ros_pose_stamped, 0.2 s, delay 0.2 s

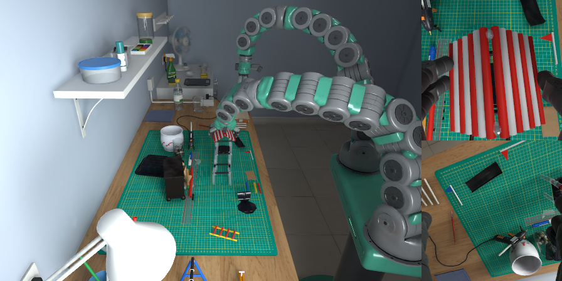R 577 -446 318, 0 0 -100, 12 99 0, 126, tips 0 -75 146, 12 74 147, -12 74 147. L 644 -243 176, 13 -58 -80, -99 -14 -6, 89, tips 0 56 145, 12 -48 147, -12 -51 146. Camera 504 916 794, 15 -86 -49, -98 -17 1
right_pose: {position: {x: 0.5768, y: -0.4458, z: 0.3184}, orientation: {x: -0.059, y: -0.998, z: 0.000, w: 0.000}}
right_gripper: {position: 0.1261}
right_thumb: {thumb_x: 0.0000, thumb_y: -0.0749, thumb_z: 0.1456}
right_index: {index_x: 0.0115, index_y: 0.0736, index_z: 0.1467}
right_middle: {middle_x: -0.0115, middle_y: 0.0736, middle_z: 0.1467}
left_pose: {position: {x: 0.6443, y: -0.2434, z: 0.1763}, orientation: {x: 0.711, y: -0.629, z: 0.256, w: 0.184}}
left_gripper: {position: 0.0886}
left_thumb: {thumb_x: 0.0000, thumb_y: 0.0565, thumb_z: 0.1450}
left_index: {index_x: 0.0115, index_y: -0.0476, index_z: 0.1468}
left_middle: {middle_x: -0.0115, middle_y: -0.0508, middle_z: 0.1462}

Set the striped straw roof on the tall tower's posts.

right_pose: {position: {x: 0.5767, y: -0.4460, z: 0.3185}, orientation: {x: -0.059, y: -0.998, z: 0.000, w: 0.000}}
left_pose: {position: {x: 0.6439, y: -0.2436, z: 0.1729}, orientation: {x: 0.711, y: -0.629, z: 0.256, w: 0.184}}
left_gripper: {position: 0.0905}
left_thumb: {thumb_x: 0.0000, thumb_y: 0.0575, thumb_z: 0.1450}
left_index: {index_x: 0.0115, index_y: -0.0480, index_z: 0.1468}
left_middle: {middle_x: -0.0115, middle_y: -0.0519, middle_z: 0.1463}
